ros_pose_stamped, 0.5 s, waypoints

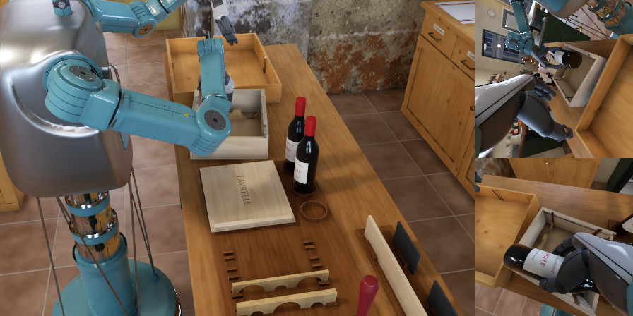R 413 124 158, -37 60 -71, 80 -17 -57, 53, tips 14 15 124, 21 82 125, 4 83 126. L 543 324 245, 45 -13 -88, 28 96 0, 74, tips 15 -3 125, 21 -91 125, 4 -92 125. Base. Camera 118 -1172 924, 23 76 -61, 96 -28 0
right_pose: {position: {x: 0.4134, y: 0.1240, z: 0.1575}, orientation: {x: -0.764, y: -0.518, z: -0.016, w: 0.383}}
right_gripper: {position: 0.0526}
right_thumb: {thumb_x: 0.0144, thumb_y: 0.0152, thumb_z: 0.1243}
right_index: {index_x: 0.0210, index_y: 0.0825, index_z: 0.1253}
right_middle: {middle_x: 0.0040, middle_y: 0.0832, middle_z: 0.1256}
left_pose: {position: {x: 0.5434, y: 0.3245, z: 0.2446}, orientation: {x: 0.139, y: 0.960, z: -0.035, w: 0.241}}
left_gripper: {position: 0.0737}
left_thumb: {thumb_x: 0.0155, thumb_y: -0.0027, thumb_z: 0.1247}
left_index: {index_x: 0.0212, index_y: -0.0913, index_z: 0.1251}
left_middle: {middle_x: 0.0041, middle_y: -0.0916, middle_z: 0.1253}
base: {forward: 0.0000, left: 0.0000, turn_left: 0.000}

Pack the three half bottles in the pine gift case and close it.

right_pose: {position: {x: 0.4185, y: 0.1406, z: 0.1467}, orientation: {x: -0.779, y: -0.466, z: -0.017, w: 0.420}}
right_gripper: {position: 0.0378}
right_thumb: {thumb_x: 0.0192, thumb_y: 0.0550, thumb_z: 0.1113}
right_index: {index_x: 0.0203, index_y: 0.0549, index_z: 0.1195}
right_middle: {middle_x: 0.0048, middle_y: 0.0675, middle_z: 0.1216}
left_pose: {position: {x: 0.5432, y: 0.3243, z: 0.2450}, orientation: {x: 0.139, y: 0.960, z: -0.035, w: 0.241}}
left_gripper: {position: 0.0740}
left_thumb: {thumb_x: 0.0156, thumb_y: -0.0025, thumb_z: 0.1247}
left_index: {index_x: 0.0211, index_y: -0.0909, index_z: 0.1252}
left_middle: {middle_x: 0.0041, middle_y: -0.0918, middle_z: 0.1253}
